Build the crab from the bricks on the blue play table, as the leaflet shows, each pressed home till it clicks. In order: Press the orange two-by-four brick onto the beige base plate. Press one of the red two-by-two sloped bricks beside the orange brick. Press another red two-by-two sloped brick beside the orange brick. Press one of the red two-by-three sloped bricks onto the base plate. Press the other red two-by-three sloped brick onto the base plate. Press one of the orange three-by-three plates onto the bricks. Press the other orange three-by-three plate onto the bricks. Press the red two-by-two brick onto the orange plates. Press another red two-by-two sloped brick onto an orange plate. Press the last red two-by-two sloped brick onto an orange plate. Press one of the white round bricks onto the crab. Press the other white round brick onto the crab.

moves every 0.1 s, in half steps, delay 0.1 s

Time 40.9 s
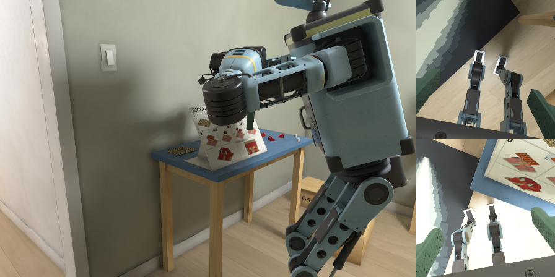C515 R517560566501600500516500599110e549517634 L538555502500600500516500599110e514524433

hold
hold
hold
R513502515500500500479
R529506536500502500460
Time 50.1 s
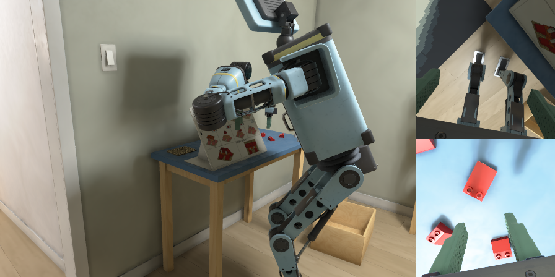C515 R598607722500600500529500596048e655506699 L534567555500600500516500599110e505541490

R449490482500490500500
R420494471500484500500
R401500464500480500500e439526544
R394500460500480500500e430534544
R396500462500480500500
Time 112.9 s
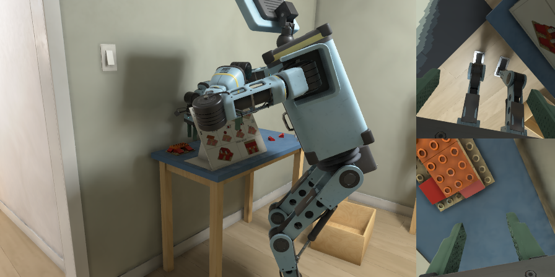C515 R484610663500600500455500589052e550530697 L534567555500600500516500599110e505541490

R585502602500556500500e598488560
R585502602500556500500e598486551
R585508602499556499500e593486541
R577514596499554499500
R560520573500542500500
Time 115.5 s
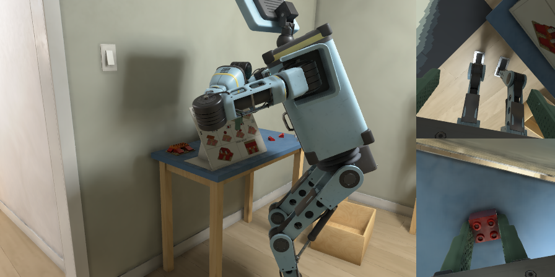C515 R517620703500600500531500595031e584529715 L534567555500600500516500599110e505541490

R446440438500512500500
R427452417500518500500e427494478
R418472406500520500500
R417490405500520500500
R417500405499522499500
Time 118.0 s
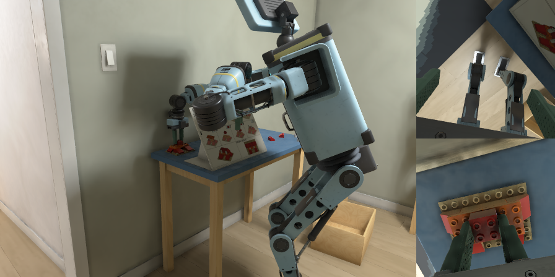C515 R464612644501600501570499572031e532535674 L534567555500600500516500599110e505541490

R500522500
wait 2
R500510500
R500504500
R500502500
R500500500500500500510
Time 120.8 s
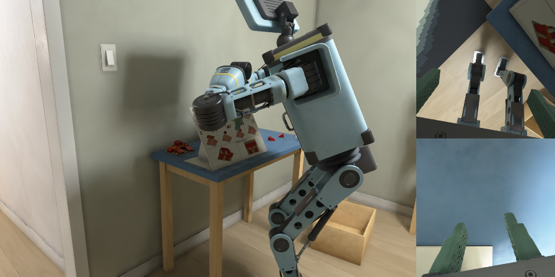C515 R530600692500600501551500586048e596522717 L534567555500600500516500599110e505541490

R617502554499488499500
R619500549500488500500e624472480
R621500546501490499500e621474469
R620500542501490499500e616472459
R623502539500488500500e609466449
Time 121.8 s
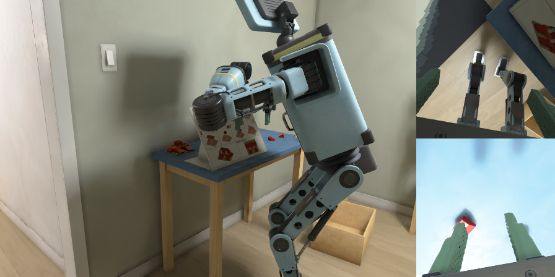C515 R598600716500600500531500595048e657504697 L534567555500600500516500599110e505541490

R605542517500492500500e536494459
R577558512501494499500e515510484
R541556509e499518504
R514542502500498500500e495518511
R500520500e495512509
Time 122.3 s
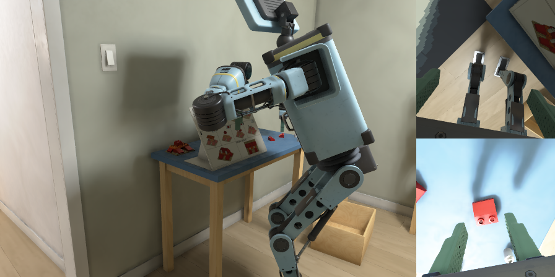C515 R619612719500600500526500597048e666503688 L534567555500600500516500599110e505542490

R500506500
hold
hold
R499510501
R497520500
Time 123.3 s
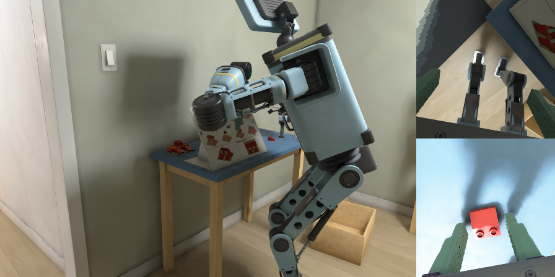C515 R619619719500600500525500597048e663507692 L534567555500600500516500599110e505541490

hold
hold
R500500500500500500460
R500500500500500500460
R500500500500500500460
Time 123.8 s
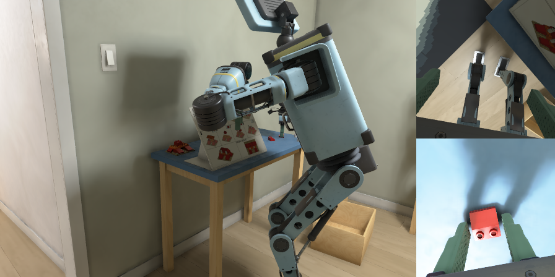C515 R619620719500600500525500597034e663508692 L534567555500600500516500599110e505541490

hold
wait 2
R499468499e511486486
R491436497e516470477
R464422488499494499500e508466486
R431426476499486499500e492476503
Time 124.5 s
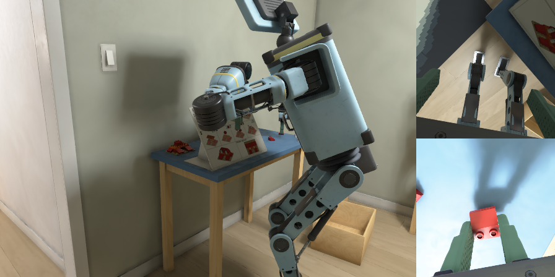C515 R618613719500600500525500597031e665504689 L534567555500600500516500599110e505541490

R402448467500482500500e470494529
R380472458500480500500e449512554
R372488455500478500500e432526568
R371498452500476500500e414536573
R374500450500476500500e404542569
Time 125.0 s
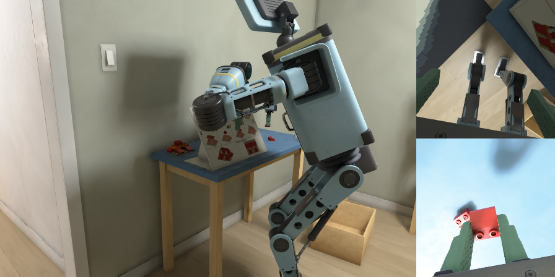C515 R591601710500600500509500600031e655504699 L534567555500600500516500599110e505541490

R377500449499478501500
R377500449499478501500
R378500445500478500500
R380500444500478500500
R380500444500478500500
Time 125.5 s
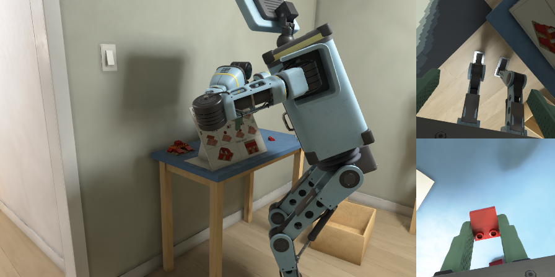C515 R557601696501600500487500599031e624515715 L534567555500600500516500599110e505541490

R380498441500478503500
R381498439500478503500e368524496
R382500438500478500500
R384498437500478500500
R384500434500476500500
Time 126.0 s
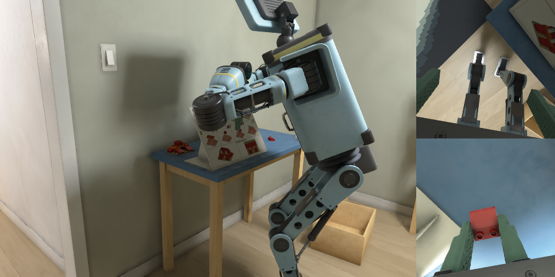C515 R524601680500600500466500594031e588523716 L534567555500600500516500599110e505541490

R387500434501476501500
R385500429500478503500
R385500429500478500500e389508431
R388500429500478500500e395504422
R388498427500478503500e402506412
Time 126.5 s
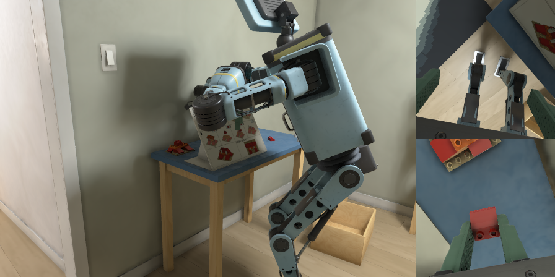C515 R492601661501600500447501585031e555528702 L534567555500600500516500599110e505541490

R389500425500478503500e408510402
R395500428501478501500e421508395
R412508439501480501500e435510400
R435512455500486503500
R465520478499492501500
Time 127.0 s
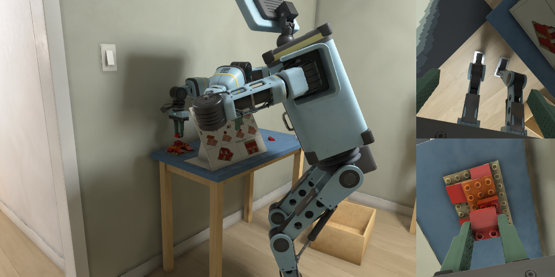C515 R464601641501600500431501572031e531530674 L534567555500600500516500599110e505541490

R489524495
R499516501
R499504501501500501500
hold
hold
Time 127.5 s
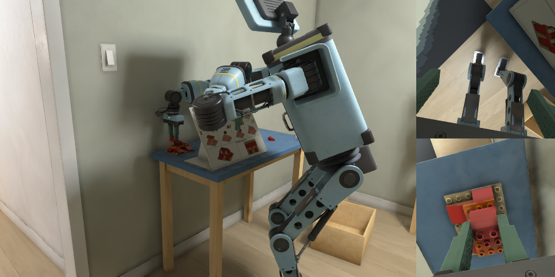C515 R459605638500600500428500570031e528532668 L534567555500600500516500599110e505541490

R500510500
R500518500
R501520501
R503518503
R503514503
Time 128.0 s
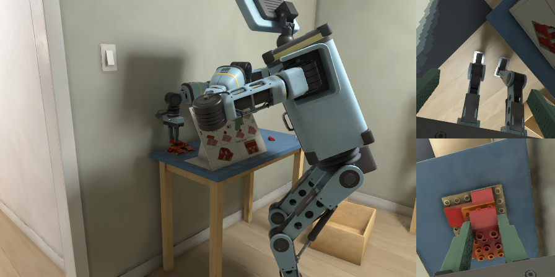C515 R459608638500600500428500570031e528534667 L534567555500600500516500599110e505541490

R500512503
R500512503
R501512501
R500518500499500499500
R501522499
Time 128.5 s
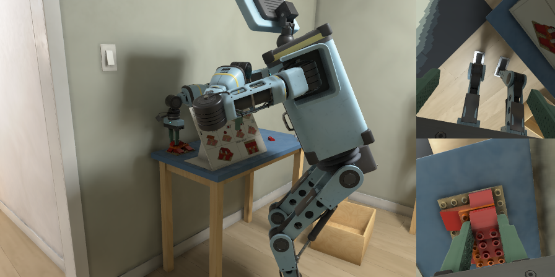C515 R459611639500600500428500570031e528536667 L534567555500600500516500599110e505541490

hold
R501518499
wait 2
R500510500
R500504500
R500502500500500500500
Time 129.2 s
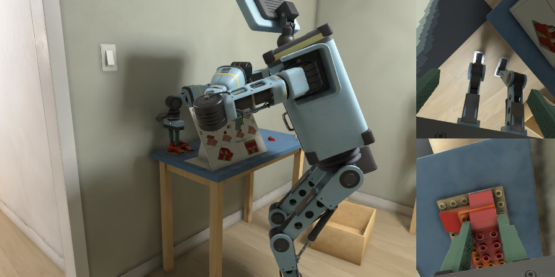C515 R459612639500600499428501570031e528537666 L534567555500600500516500599110e505542490

R500500500500500500510
R500500500500500500508
hold
R500500500
hold
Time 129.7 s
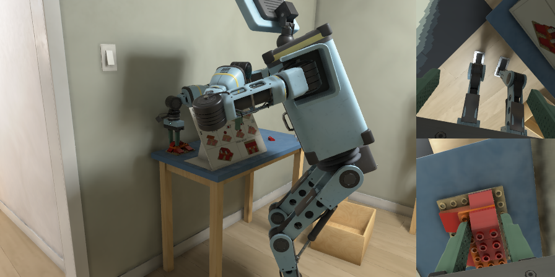C515 R459612639500600499428501570039e529536666 L534567555500600500516500599110e505541490

hold
R501476501
R507456507
R528460526500504500500e520470552
R554478548500508500503
R575490569500510500500
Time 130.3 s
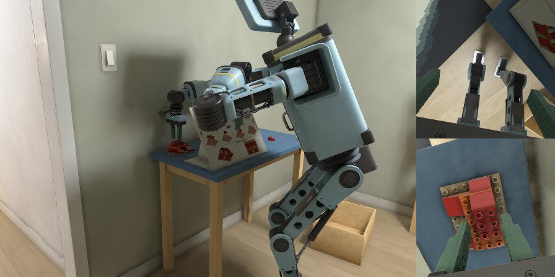C515 R464605643500600500430500571039e531532673 L534567555500600500516500599110e505541490

R593498582499510499505
R598500582499512499500
R602502578499512499503e589484587
R605502575500512500500
R605500569501512499500
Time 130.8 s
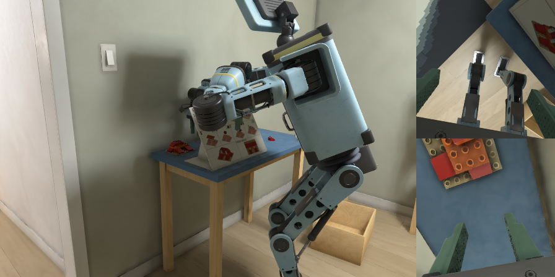C515 R490604664500600499438500578047e552529699 L534567555500600500516500599110e505541489

R606500565500512497500
R608502561499512499500
R610502558500512500500
R612500554501512499500
R614500548500512497500
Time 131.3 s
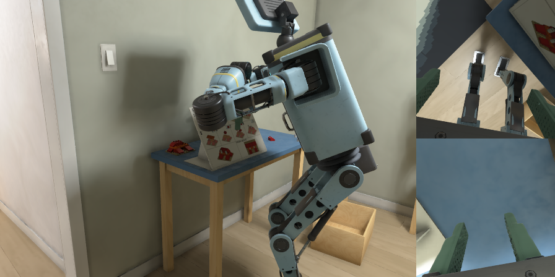C515 R520604681500600500447500585047e582525715 L534567555500600500516500599110e505541490

R616502544499512499500
R620502542500512500500
R618500538500510500500
R620500534500510500500e618468483
R622502528501512499500
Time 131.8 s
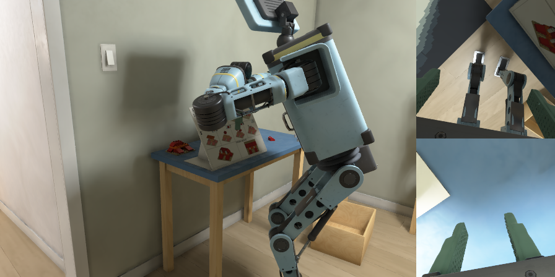C515 R552604693500600500457500590047e615517717 L534567555500600500516500599110e505541490

R627502524500512500500
R628506522499512499500e612458449
R626522518499512499500e593458448
R619540511500512500500e570466453
R595544507501510499500e543478469
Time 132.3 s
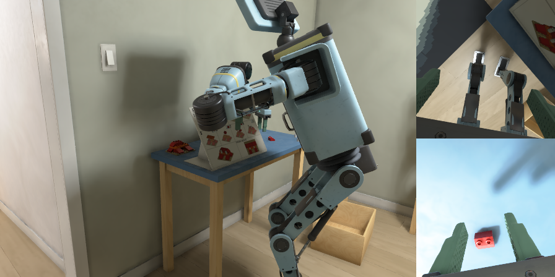C515 R587608698500600499468500595047e646506705 L534567555500600500516500599110e505541490

R562536504e521492484
R530520503
R510506501500502500500
hold
hold
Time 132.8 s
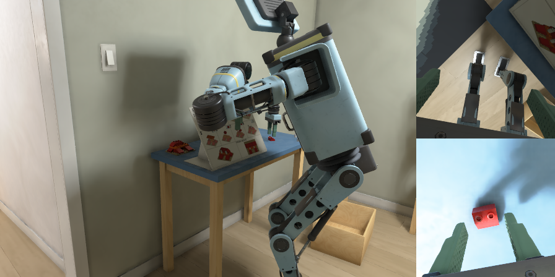C515 R599614699500600500472500596047e652503701 L534567555500600500516500599110e505541490

R497510500
R497520500
R499524501
R499522501
R500516500
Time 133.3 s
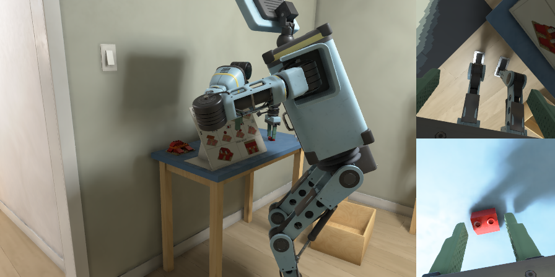C515 R598618699500600500472500596047e650505702 L534567555500600500516500599110e505541490

R500508500
hold
hold
R500500500500500500460
R500500500500500500460
R500500500500500500460
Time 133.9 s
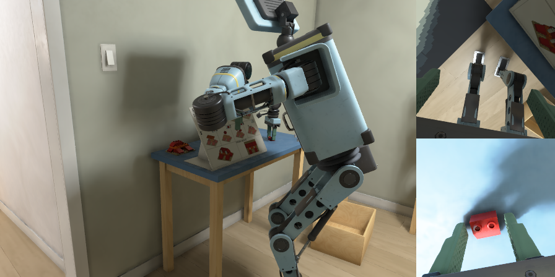C515 R598619699500600500472500596045e649506704 L534567555500600500516500599110e505541490

R500500500500500500469
hold
hold
R482470496500498500500
R457440493500496500500e506490494
R427430486499492499500e487504507
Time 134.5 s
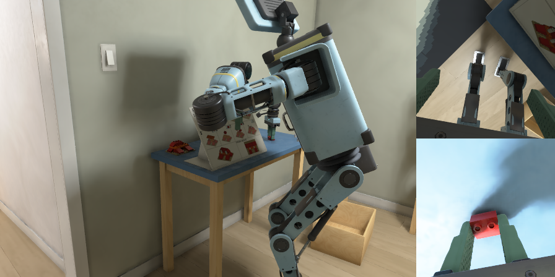C515 R597617699499600500471500596031e649505703 L534567555500600500516500599110e505541490

R399438481500488500500e457520528
R385460476500488500500e426532546
R383482472500488500500e405540551
R385494470500488500500e392542547
R386498469500488500500e386542538
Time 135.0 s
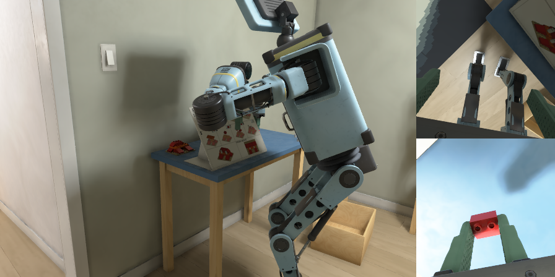C515 R571604694500600500462500592031e635511711 L534567555500600500516500599110e505541490

R387500468500488500500
R387500465500488500500
R387500462500488500500
R389500460500486503500
R393500459500486503500e389520489
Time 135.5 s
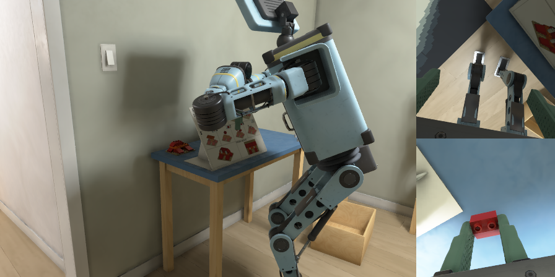C515 R539604684501600500451501587031e603521718 L534567555500600500516500599110e505541490

R394498457500488500500e385514479
R394498455500488500500
R394500452500488500500
R394500449500488500500
R395500448500488500500
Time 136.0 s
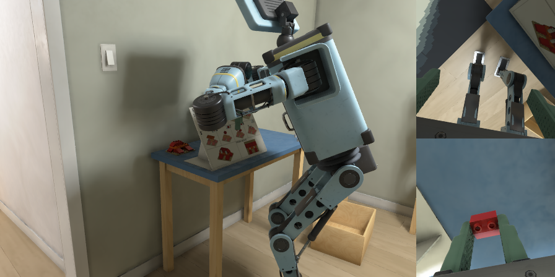C515 R510604672501600500441501581031e572526711 L534567555500600500516500599110e505541490

R398498445500488503500e407508442
R399498443500488503500e412506436
R399500440501488501500e412508424
R405504443500488500500e420510421
R427506455500490500500
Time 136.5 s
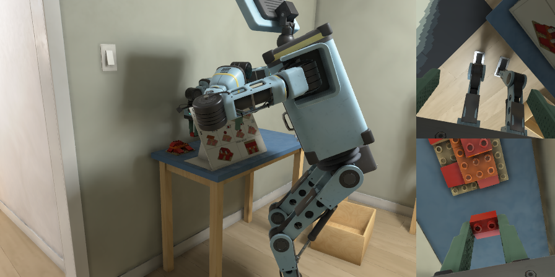C515 R482604657501600500432501573031e546529694 L534567555500600500516500599110e505541490

R455508471501494501500
R478504488
R494502497
R501502501499500501500
hold
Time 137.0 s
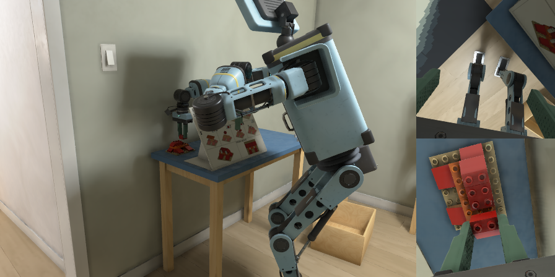C515 R470605649501600500428500570031e537531683 L534567555500600500516500599110e505541490

hold
R500508500
R497516500
R497520500
R499518499
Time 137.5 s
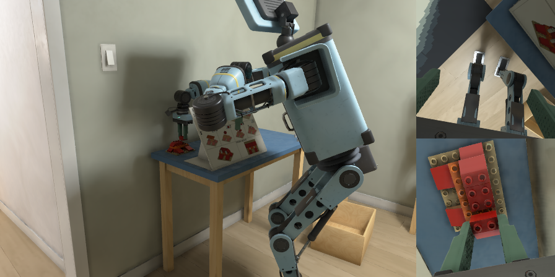C515 R470607649500600499428501570031e537532683 L534567555500600500516500599110e505542490

R500516497
R499512499
R499512499
R499512499
R499516499
